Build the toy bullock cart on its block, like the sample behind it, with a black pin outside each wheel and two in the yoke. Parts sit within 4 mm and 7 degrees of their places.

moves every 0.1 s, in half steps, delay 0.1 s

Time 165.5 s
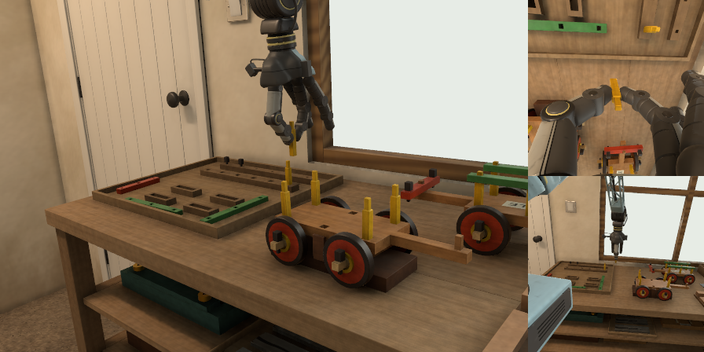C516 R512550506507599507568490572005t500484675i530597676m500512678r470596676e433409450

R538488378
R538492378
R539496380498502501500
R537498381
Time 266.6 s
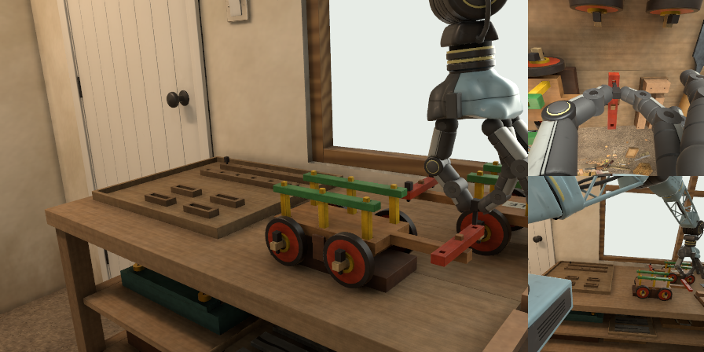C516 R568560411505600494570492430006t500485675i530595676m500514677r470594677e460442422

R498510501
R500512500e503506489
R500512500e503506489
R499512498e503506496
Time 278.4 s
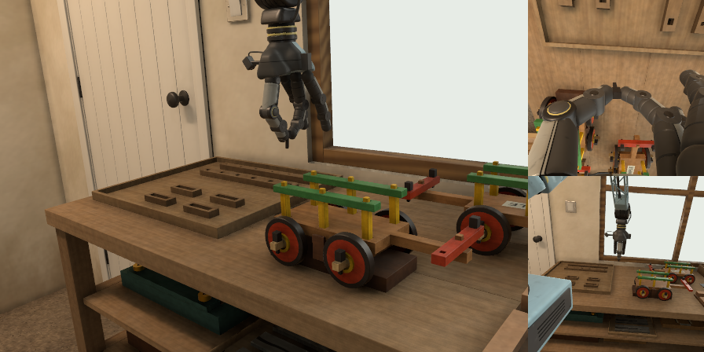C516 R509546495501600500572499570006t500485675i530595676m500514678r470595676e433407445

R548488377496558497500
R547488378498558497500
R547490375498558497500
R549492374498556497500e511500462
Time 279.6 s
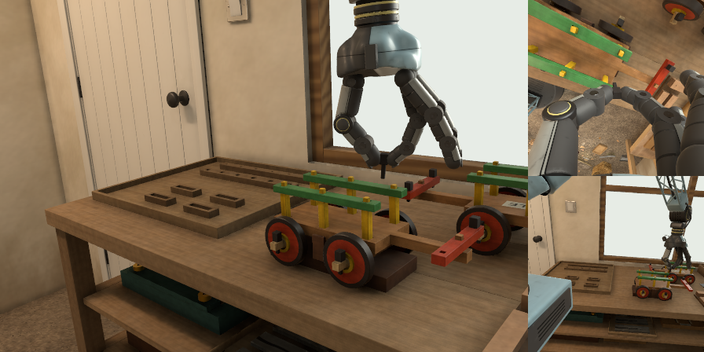C516 R539544417504600496591494458006t500485675i530595676m500514678r470595676e440409422

R541530393500540496500
R535536410500534496500
R525546434500526496500
R517548456498518497500
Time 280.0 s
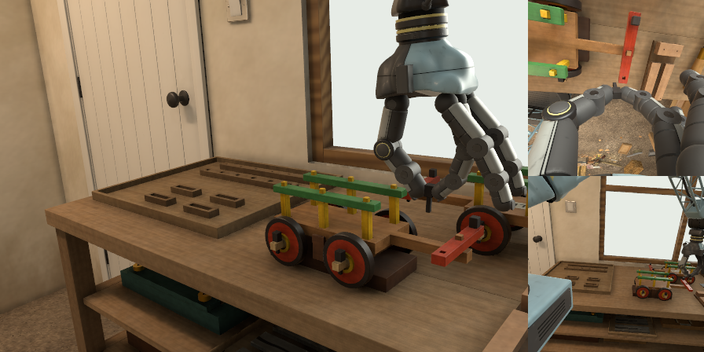C516 R547551396505600495575493434006t500485675i530595676m500514678r470595676e447418415

R508544477499510498500
R503532494
R497518499
R498504501
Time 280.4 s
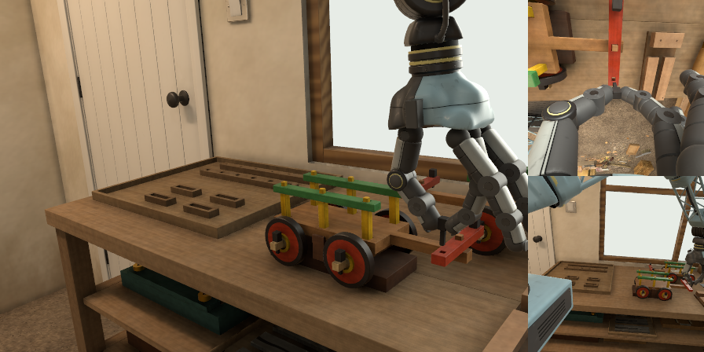C516 R549559392506600494571492430006t500485675i530595676m500514678r470595676e451424413

hold
hold
R501500502
R502502503
R504506507
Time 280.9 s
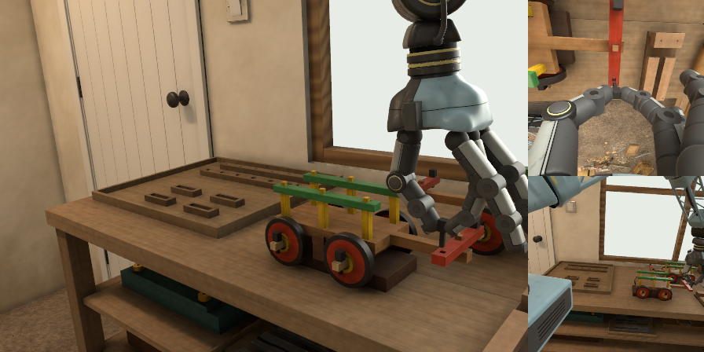C516 R549559392506600494571492430006t500485675i530595676m500514678r470595676e451424413

R506508506
R502510503
R500510500
R500512500
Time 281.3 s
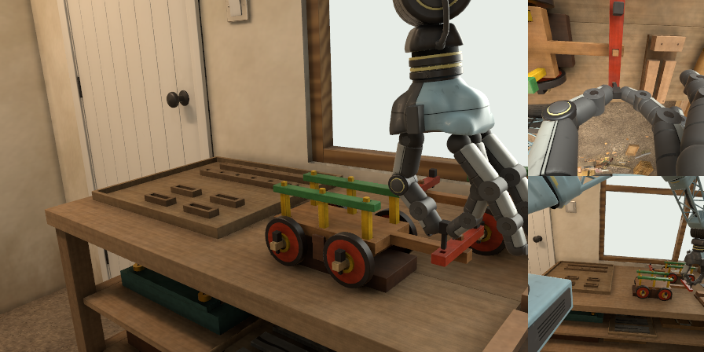C516 R550561393506600494571492430006t500485675i530595676m500514678r470595676e452426414

R500512500
R498512501
R498512501
R500510500
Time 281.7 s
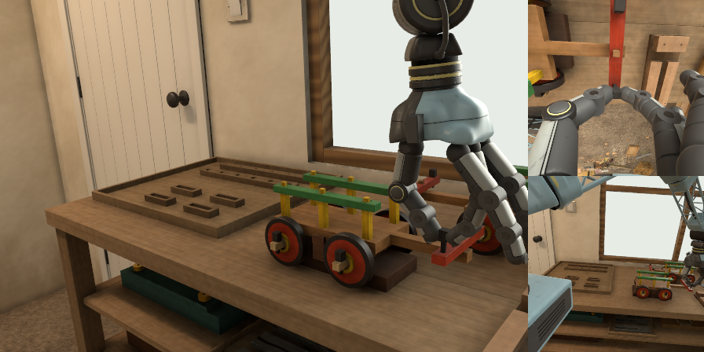C516 R550563393506600494571492430006t500485675i530595676m500514678r470595676e453427414

R500512500
R500510500
hold
R500502500
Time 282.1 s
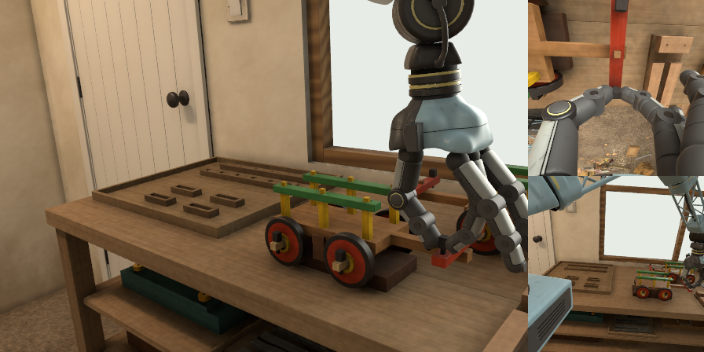C516 R550566393506600494571492430006t500485675i530595676m500514678r470595676e454429414

hold
hold
Rt500509496m500485494
Rt500501500m500499500
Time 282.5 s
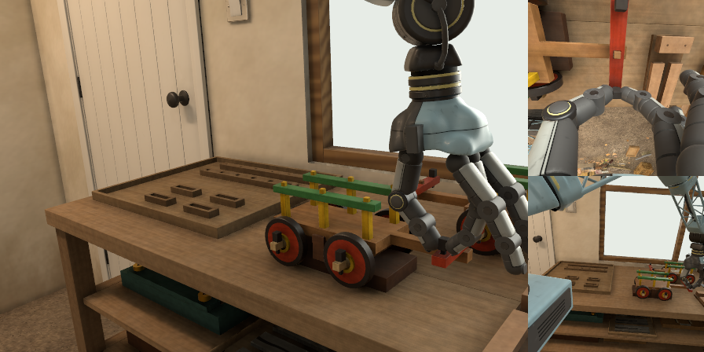C516 R550566393506600494571492430006t500485675i530595676m500514678r470595676e454429413

Rt500499500m500501500
hold
Rt500499499m500500499
Rm500500499
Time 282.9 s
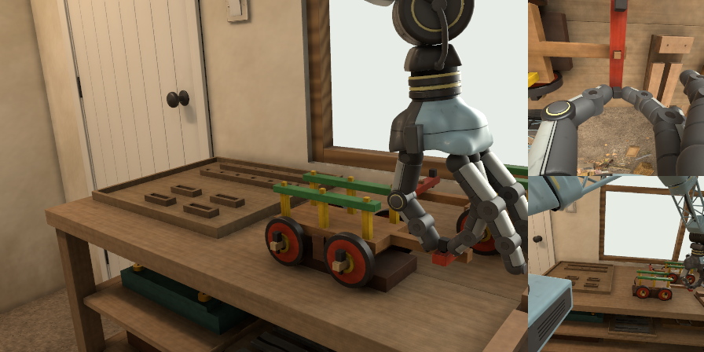C516 R550566393506600494571492430010t500483676i530595676m500516678r470595676e454429413

Rt500495500i500502499m500504500r500502499
Rt500493500i500515492m500506500r500515492
Ri500520489m500505500r500522487
Ri500517490m500502500r500522486
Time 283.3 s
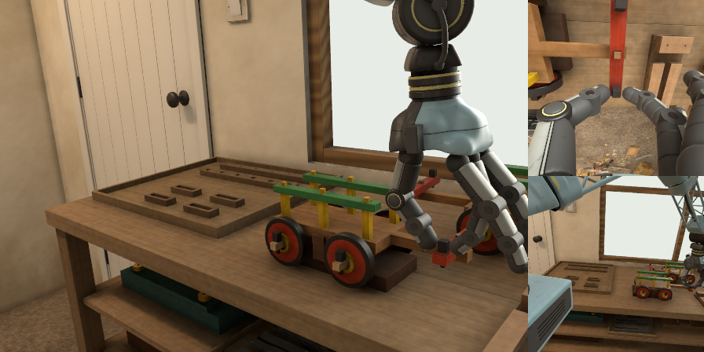C516 R550566393506600494571492430019t500478675i530603672m500521678r470604672e454429413

Ri500514490r500514490
Ri500511491r500508493
Rr500505496
Ri500505496r500503497
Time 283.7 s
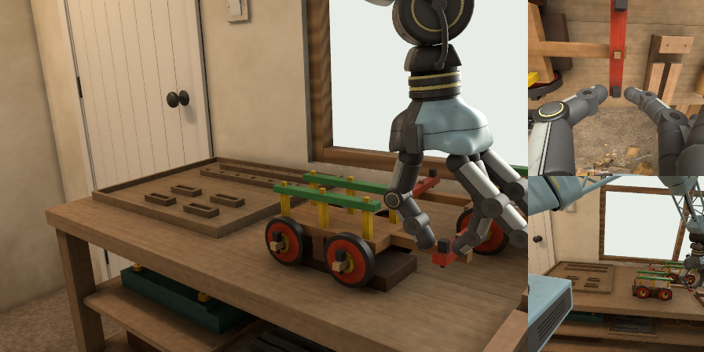C516 R550566393506600494571492430022t500476675i530621660m500522678r470621660e454429413

Rr500505496
R500492500
R500478500r500503497
R500464500
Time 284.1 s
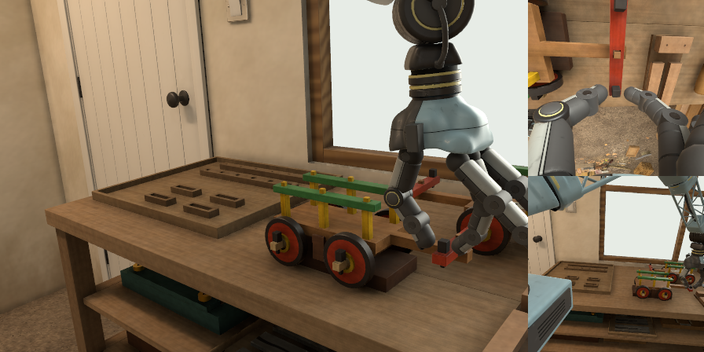C516 R550565393506600494571492430022t500476675i530624657m500522678r470624657e454429413

R498454501e485474494
R496448509t500496500m500505500
R488446520t500492500m500508500
R479442541501500502500t500489500m500511500
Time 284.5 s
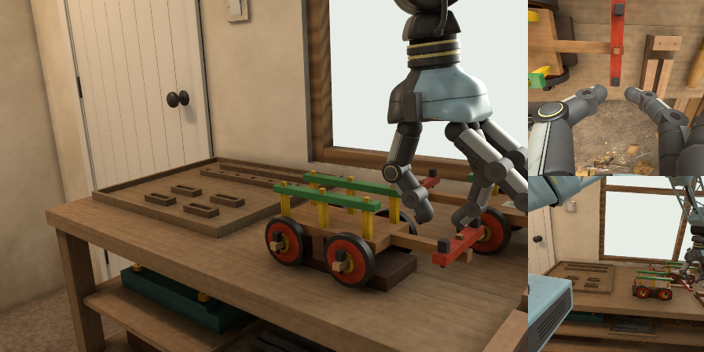C516 R549556394506600494571492430026t500474675i530624657m500524678r470625657e451423413

R466438562503500505500t500488500m500511500
R458434581505500504500t500489500m500510500
R452432591506500506500
R451436593504500507500
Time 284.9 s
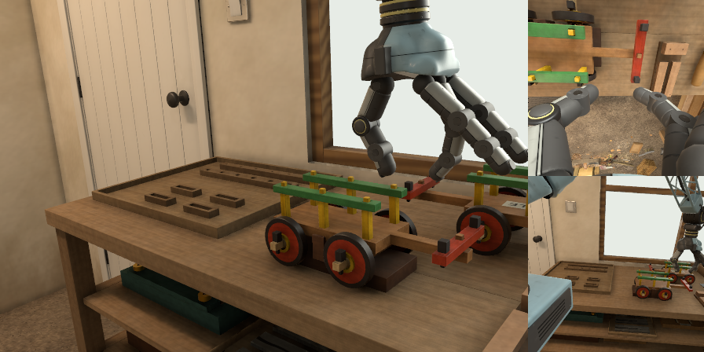C516 R542543407505600497571494430052t500462675i530624657m500537678r470625657e443413419

R455444587504500507500
R459454575
R467464564505500504500
R474476551
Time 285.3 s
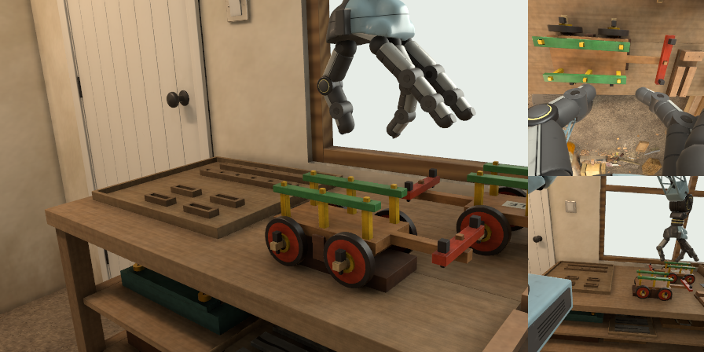C516 R532531425501600499571498430056t500459675i530624657m500539678r470625657e434403426

R480486538
R486494524
hold
hold
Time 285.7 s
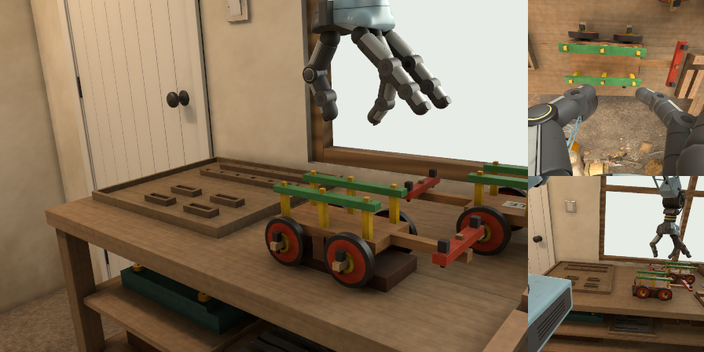C516 R529529432500600500571500429056t500459675i530624657m500539678r470625657e430399430

R502500499
hold
hold
hold
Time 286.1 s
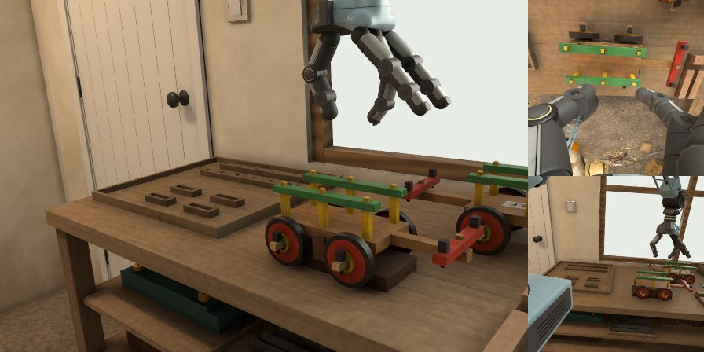C516 R529529432500600500571500429056t500459675i530624657m500539678r470625657e430399430

hold
hold
hold
hold
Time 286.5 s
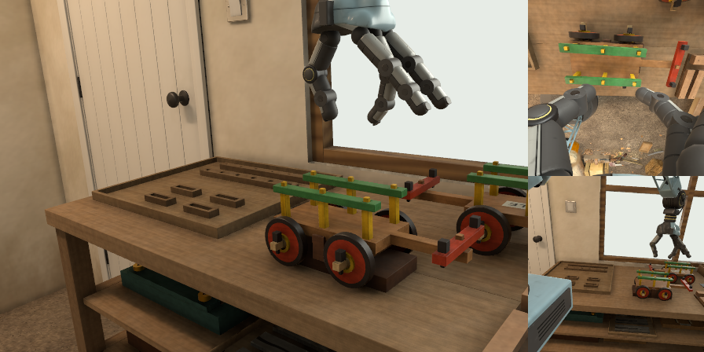C516 R529529432500600500571500430056t500459675i530624657m500539678r470625657e430399430

hold
hold
hold
hold
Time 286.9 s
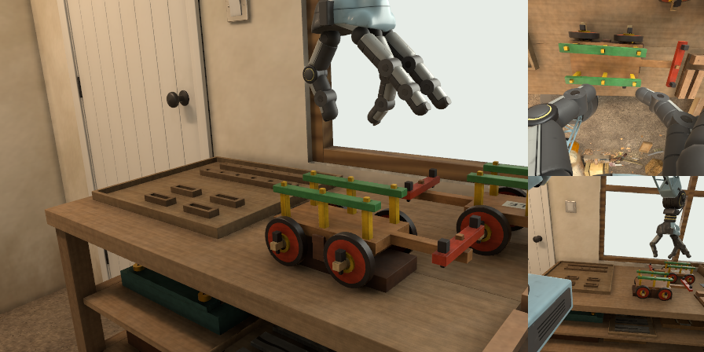C516 R529529432500600500571500429056t500459675i530624657m500539678r470625657e430399430

done
